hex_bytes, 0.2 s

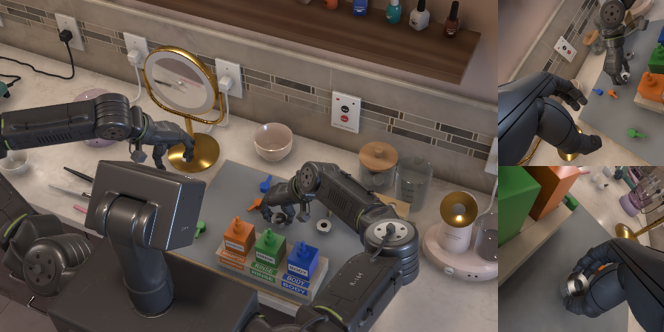R -11 1294 980, 1 100 0, -90 0 43, 29, tips 13 18 104, 20 60 105, 5 60 105, -8 34 52, -18 33 47. L -219 1062 962, 0 100 0, -84 0 -54, 44, tips 13 -11 105, 20 -67 106, 5 -67 105, -8 -34 56, -18 -33 49. Base. Camera 2192, -5 75 66, 100 6 0

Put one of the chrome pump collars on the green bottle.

8217FA6BA8007FF6A1D3E7FD81A7FC7F87E27FE8007F17FF8017FF7F08018007F4800800800800800800734800800800800800800800800800800800800800800800800800800
